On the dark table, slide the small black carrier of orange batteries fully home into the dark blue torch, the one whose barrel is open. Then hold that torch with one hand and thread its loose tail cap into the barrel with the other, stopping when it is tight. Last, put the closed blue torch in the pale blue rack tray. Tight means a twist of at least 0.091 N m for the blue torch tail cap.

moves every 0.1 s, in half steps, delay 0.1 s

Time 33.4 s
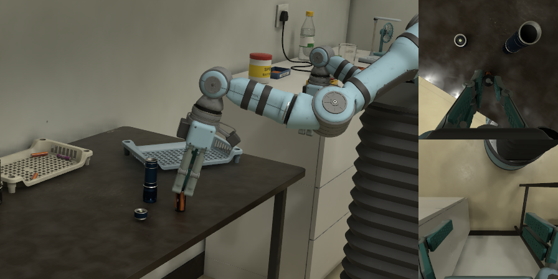C516 R591634767500600500446500416120e639596736 L493623603476597500499500600021e566577592

hold
hold
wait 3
L500488500
L500472500
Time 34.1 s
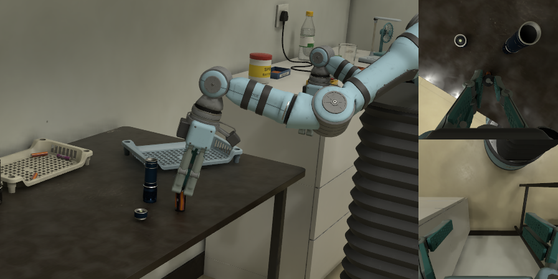C516 R591634766500600500446500416120e639596736 L493623603476597500499500600021e566577592

L499448503
L494428506500498500500
L482414513
L471410521500498500500
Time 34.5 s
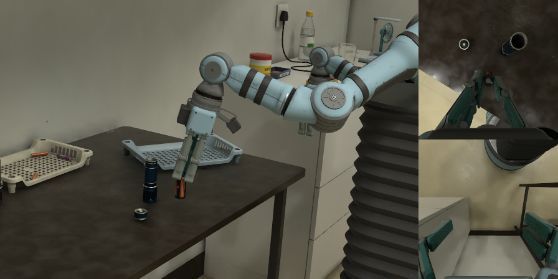C516 R591634766500600500446500416120e639596736 L493613603476597500498500600021e564573592

L456418532500498500500
L447434540498496501500
L443460545
L446484543
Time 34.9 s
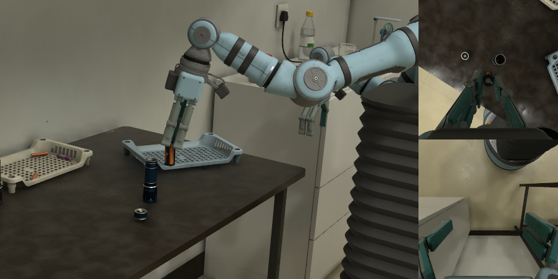C516 R591634766500600500446500416120e639596736 L485597609477597500496499600021e554563604

L462500531
L478502517
L490502506
hold
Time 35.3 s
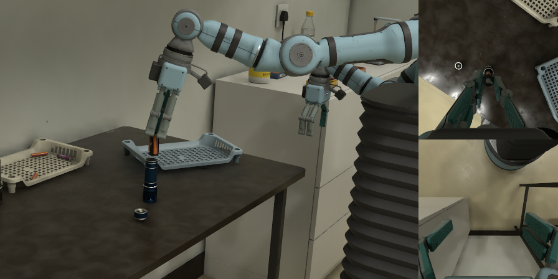C516 R591635767500600500446500416120e640596736 L477596615476597499496500600021e549553615

hold
hold
L500502500
L500504500
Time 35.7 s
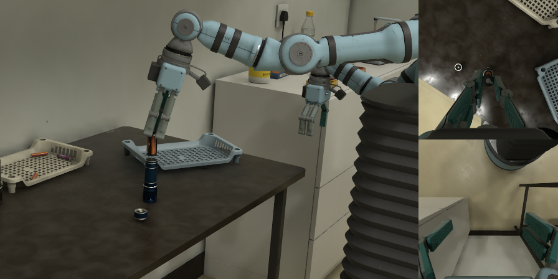C516 R591634767500600500446500416120e639596736 L476596615476597499496500600021e549552616

L500508500
L500510500
L500514500
L500518500
